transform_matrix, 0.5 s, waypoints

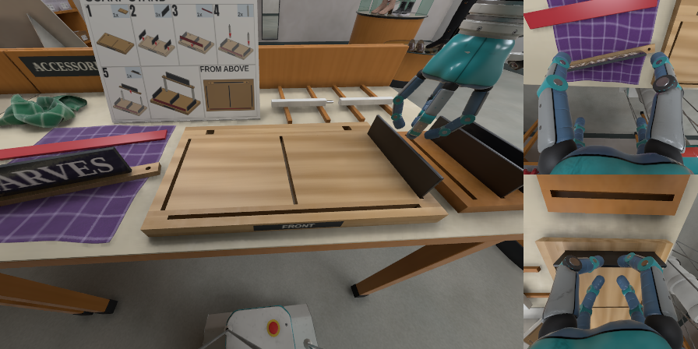R 398 -299 101, -2 5 -100, -70 71 5, 31, tips 0 -22 123, 22 0 123, 0 22 123, -22 0 123. L 398 339 252, 0 0 -100, 71 -71 0, 126, tips 0 73 123, 73 0 123, 0 -73 123, -73 0 123. Base. Head -5 47. Camera 156 -7 267, 68 -6 -73, -9 -100 0
right matrix: -0.714 -0.699 -0.022 0.398 -0.700 0.713 0.046 -0.299 -0.016 0.049 -0.999 0.101; gripper: 0.031; thumb: 0.000 -0.022 0.123; index: 0.022 0.000 0.123; middle: 0.000 0.022 0.123; ring: -0.022 0.000 0.123
left matrix: 0.707 0.707 -0.001 0.398 0.707 -0.707 0.001 0.339 0.000 -0.001 -1.000 0.252; gripper: 0.126; thumb: 0.000 0.073 0.123; index: 0.073 0.000 0.123; middle: 0.000 -0.073 0.123; ring: -0.073 0.000 0.123
base: 0.000 0.000 0.000
head: -0.089 0.821

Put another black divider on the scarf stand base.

right matrix: -0.721 -0.693 -0.007 0.394 -0.693 0.721 -0.009 -0.446 0.011 -0.001 -1.000 0.103; gripper: 0.032; thumb: 0.000 -0.023 0.123; index: 0.023 0.000 0.123; middle: 0.000 0.023 0.123; ring: -0.023 0.000 0.123
